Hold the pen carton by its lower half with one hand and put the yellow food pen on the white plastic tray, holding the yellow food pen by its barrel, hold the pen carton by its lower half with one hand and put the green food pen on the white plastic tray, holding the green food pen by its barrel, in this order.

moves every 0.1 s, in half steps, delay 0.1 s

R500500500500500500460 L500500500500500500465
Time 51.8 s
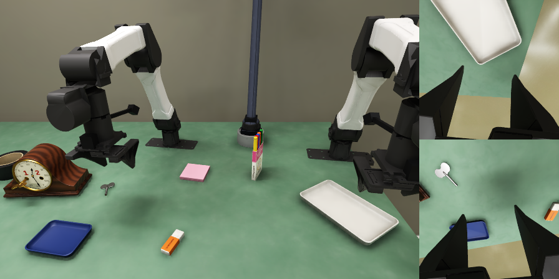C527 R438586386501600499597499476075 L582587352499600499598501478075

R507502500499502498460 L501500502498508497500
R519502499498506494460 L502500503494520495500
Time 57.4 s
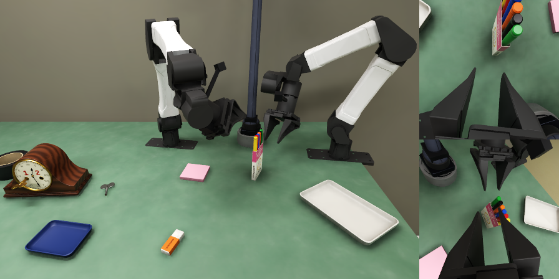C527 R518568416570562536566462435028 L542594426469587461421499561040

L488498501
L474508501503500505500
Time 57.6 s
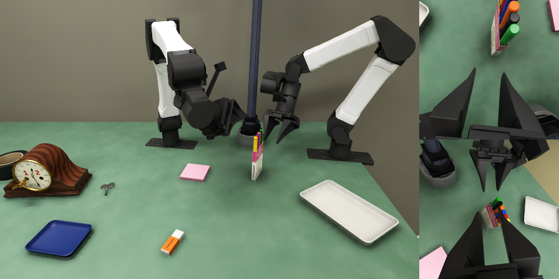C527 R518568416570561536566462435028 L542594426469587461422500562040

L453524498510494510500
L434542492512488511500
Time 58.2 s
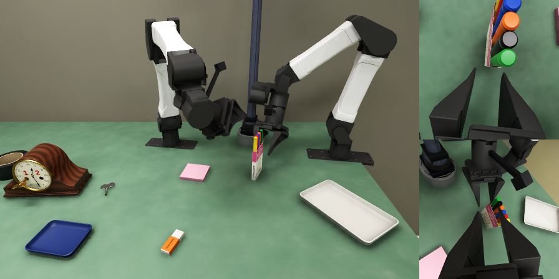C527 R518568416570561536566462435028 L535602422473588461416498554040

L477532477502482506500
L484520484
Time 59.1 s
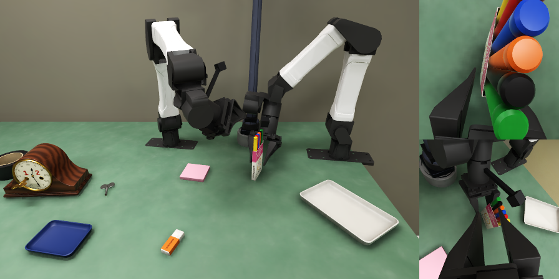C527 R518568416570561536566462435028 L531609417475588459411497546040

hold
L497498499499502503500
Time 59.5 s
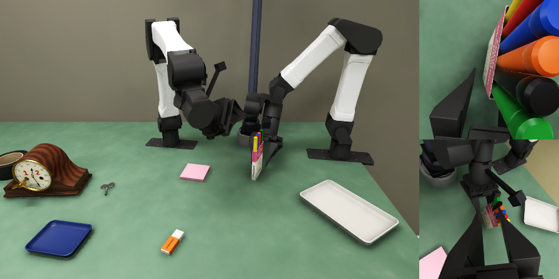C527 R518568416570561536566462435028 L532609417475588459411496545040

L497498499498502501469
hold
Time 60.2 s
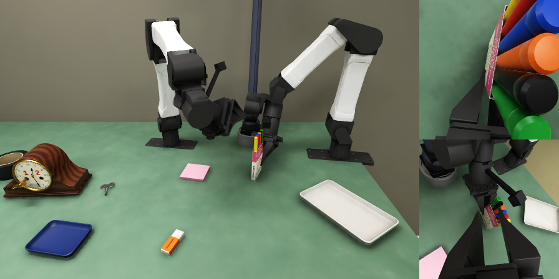C527 R518568416570561536566462435028 L532609417475588459411496546011

R534500496513518501500 L572474507476528475500
R544498501516520502500 L587468514469536473500
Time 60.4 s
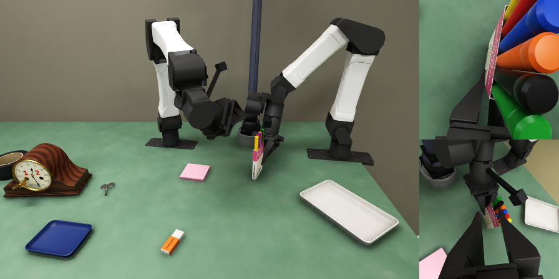C527 R519568416570561536566464434028 L533609418475588459412497548011

R548494506519522504500 L593464519465538473500
R550494510521522503500 L589462521464538476500
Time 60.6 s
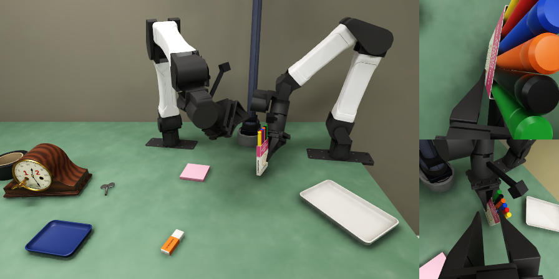C527 R521568417571560536564466431028 L538607420475587457417503555011

R548494511522522504500 L578458522465538480500
R545496513522520504500 L564452519467538484500
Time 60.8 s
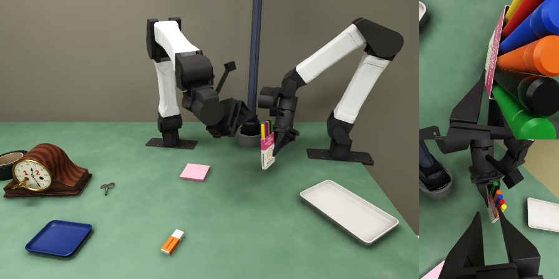C527 R524568418572560536562470427028 L544604423474585454424511564011

R537496516517516503500 L546452517472534487500
R529498514514512503500 L531456513477530491500
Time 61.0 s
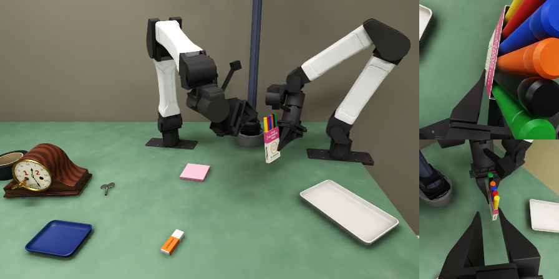C527 R527568420572559536559475423028 L548602427471583452432517571011

L518468505482520495500
R513496501 L511478498
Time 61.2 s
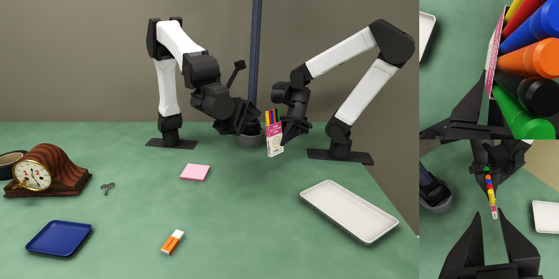C527 R529568422572559536557479421028 L551599429469582451439523576011

hold
hold
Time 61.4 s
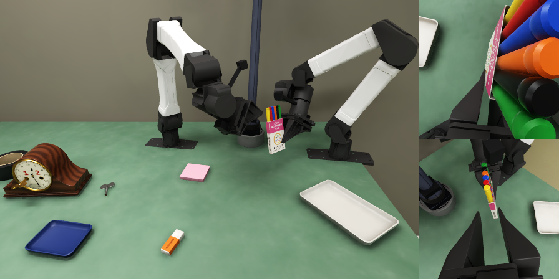C527 R530569422572559536556480420028 L552597429468581450443525578011

R515498497501504497500
R525504498499504496500
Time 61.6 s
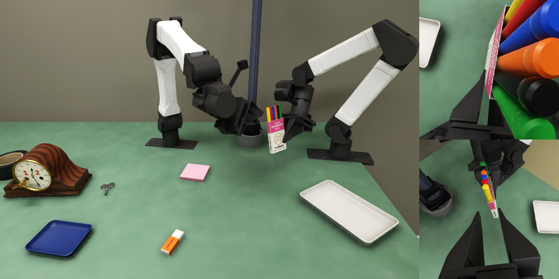C527 R531569422572559536556481419028 L552597429469580450443527578011

R538510503499506496500
R546516507 L496492498
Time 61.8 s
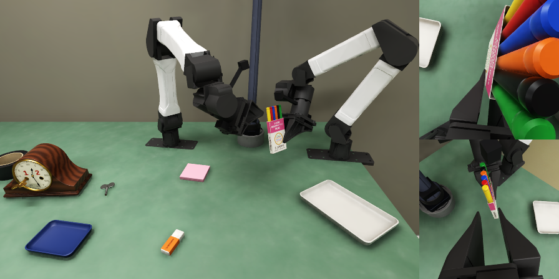C527 R532569422573559536556481419028 L552597429469580449443527578011

R543516514498504497500
R536514517497502499500
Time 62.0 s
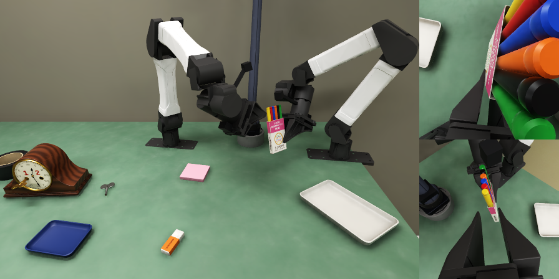C527 R534570424573558536556481419028 L552597429469580449443527578011

R524510510
hold
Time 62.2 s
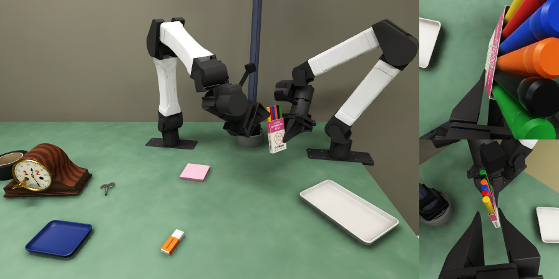C527 R537571426573557537556481419028 L552597429469580449444527578011

hold
R504502495498502501500
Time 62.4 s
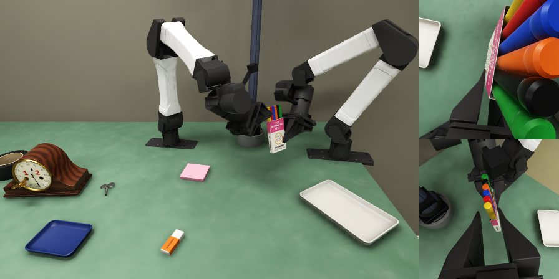C527 R538572427573557537556480419028 L552597429469580449444527578011

hold
hold
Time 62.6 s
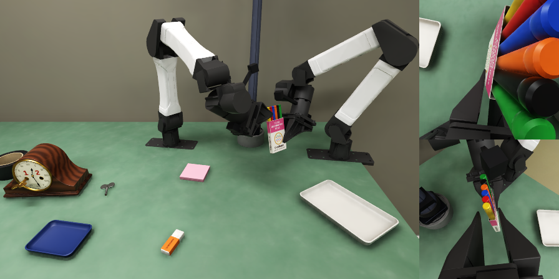C527 R539572426573558536556480419028 L552597429469580449444527578011

R501502497498502501480
hold
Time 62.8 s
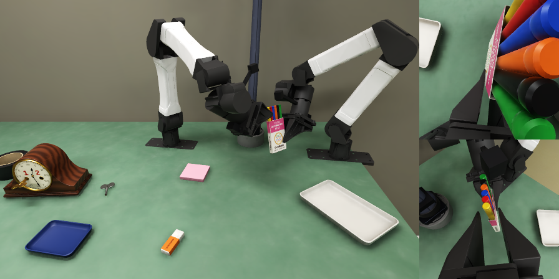C527 R539572426573558536556480419027 L552597429469580449444527578011

hold
R501502497499502503497
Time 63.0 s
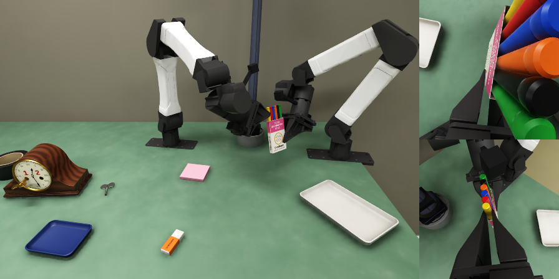C527 R539572426573558536555480419009 L552597429469580449444527578011

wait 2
R499498498
R494480509505502504500
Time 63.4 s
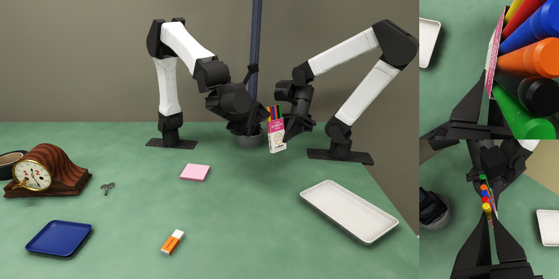C527 R539572427573558536555480419008 L552597429469580449444527578011

R489458522510502508500
R484432533513502508500
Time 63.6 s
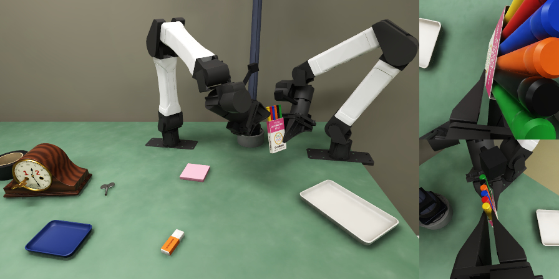C527 R539571427573558536555480419008 L552597429468580449444527578011

R479414541514502510500
R477406545
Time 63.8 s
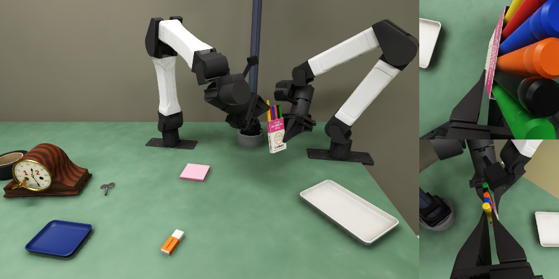C527 R538566428573558536556480419008 L552597429468580449444527578011

R477404545
R478406542510502510500
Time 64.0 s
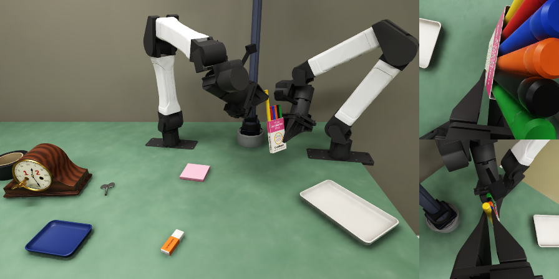C527 R537558431573558536556481419008 L552597429468580449444527578011

R479412536503500512500
R481436525489498512500
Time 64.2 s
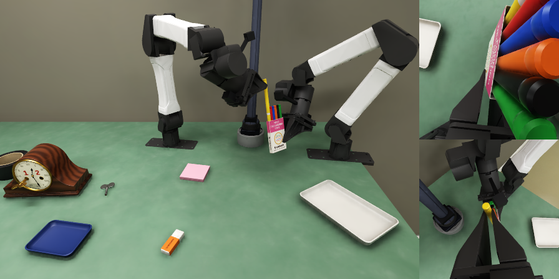C527 R536550433573558536556481419008 L552597429468580449444527578011

R485464506473494514500
R493490483460492513500
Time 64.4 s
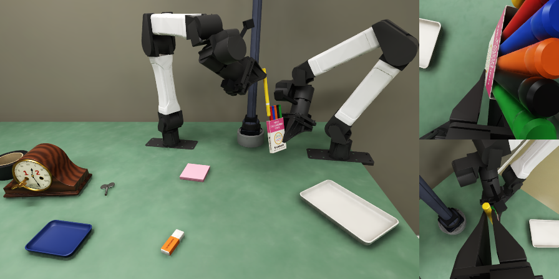C527 R535544435573559535556479420008 L552597429468580449444527578011

R507506457449488510500 L493494497499498503500
R520522433442486510500 L476502504508494509500
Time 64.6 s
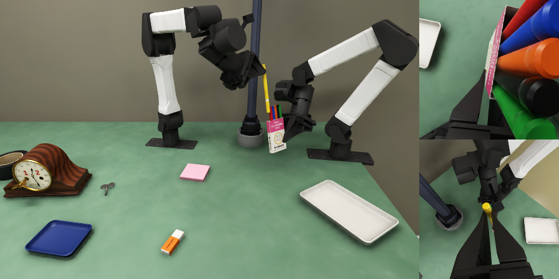C527 R535542434571563531557473423008 L552597429468580449444527578011

R530534417439486510500 L454510507520486515500
R537548402436484509500 L435520501528478520500
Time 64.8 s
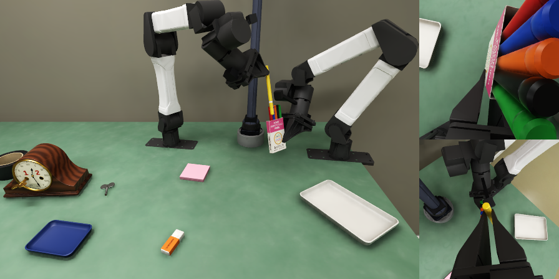C527 R537543429569568525560465428008 L552597428469580449442526577011

R542560391435484511500 L422526495533470524500
R548572383433482512500 L416530487534464525500
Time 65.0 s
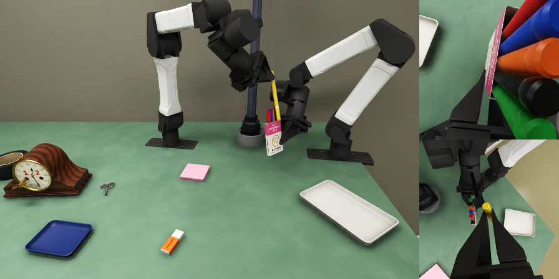C527 R540546423567572518563458435008 L548598427470582451435521574011

R551582379431480513500 L415532478535460527500
R551594376431480516500 L417534474534458525500
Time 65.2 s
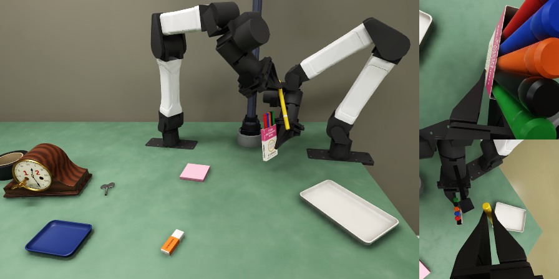C527 R544551415565576511566451443008 L544601425472584453427513568011

R551604379432478517500 L422536471531458525500
R548612383433476519500 L432534471526462521500
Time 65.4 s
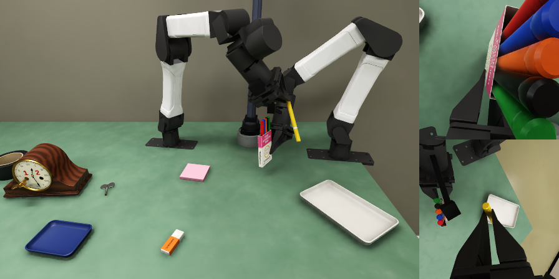C527 R548558408561579503571447453008 L539603422473585455420506560011

R547618388434474521500 L446528474520468515500
R543620396436472524500 L462518483515478512500
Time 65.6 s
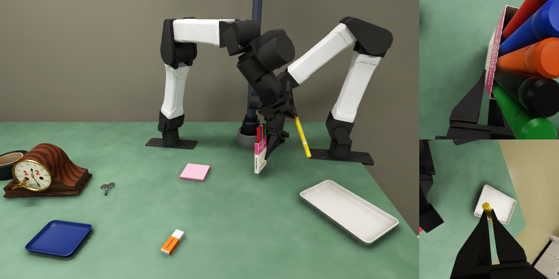C527 R551566400558582496575445464008 L535606419475587457414500552011

R540618403438470525500
R538612409439470527500
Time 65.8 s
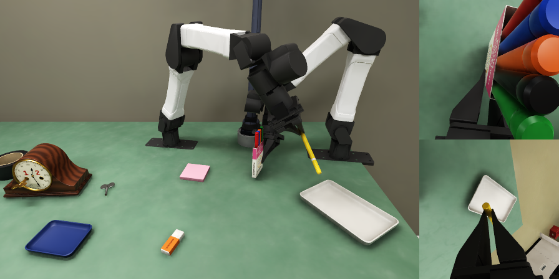C527 R555575394553584489580446476008 L532608417475587458412497547011

R535608416440470529500
R533602424443470529500
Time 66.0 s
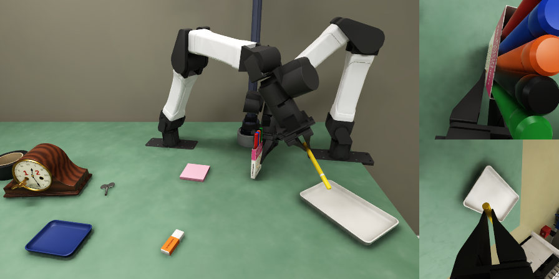C527 R557584389549586483585449488008 L531608417475588459411496546011

R534594429443470529500
R534582433443468529500
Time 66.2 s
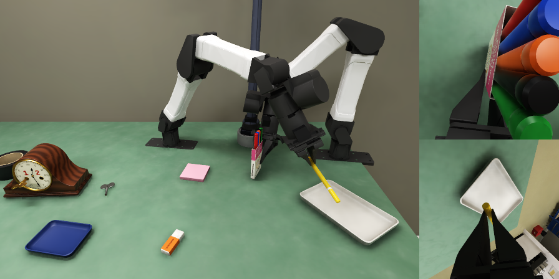C527 R560592385544587476589455500008 L531608417475588459411496546011

R536570439444470528500
R536554449451474524500
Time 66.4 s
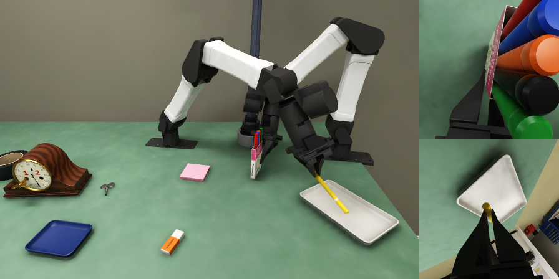C527 R563599382540586470592461511008 L531608417475588459411496546011

R534540460461480517500
R523524470
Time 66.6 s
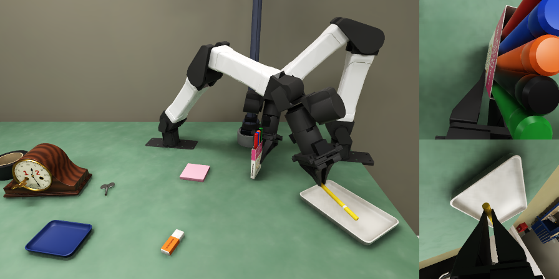C527 R565603379537585463593468521008 L531608417475588459411496546011

R516512477482492505500
hold
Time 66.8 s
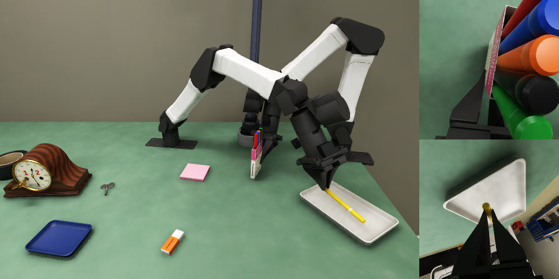C527 R567605378536584460593472525008 L531608417475588459411496546011

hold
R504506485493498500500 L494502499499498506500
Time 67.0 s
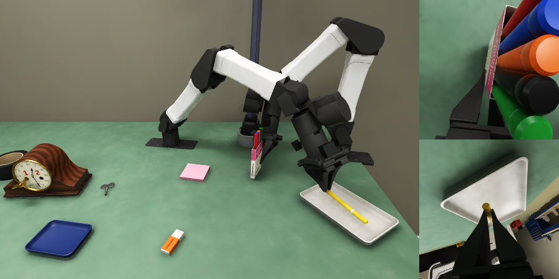C527 R567606377536583458593473527008 L531608417475588459411496546011

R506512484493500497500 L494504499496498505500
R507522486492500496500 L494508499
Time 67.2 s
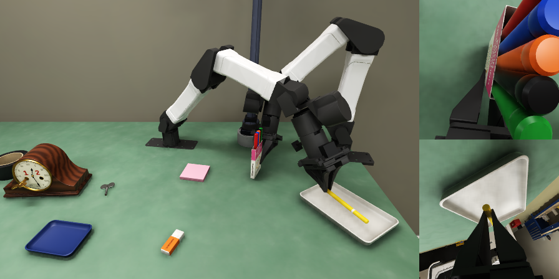C527 R567606377536583458593473527008 L531608417474588459411495546011

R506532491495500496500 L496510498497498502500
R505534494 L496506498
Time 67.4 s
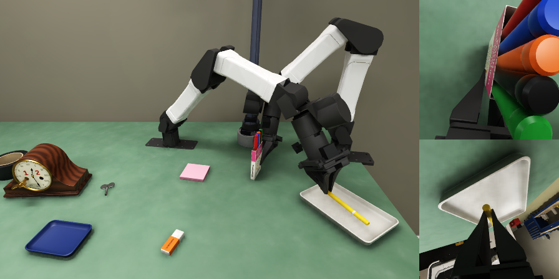C527 R568608376537583457592473527008 L531609417475588459411496546011

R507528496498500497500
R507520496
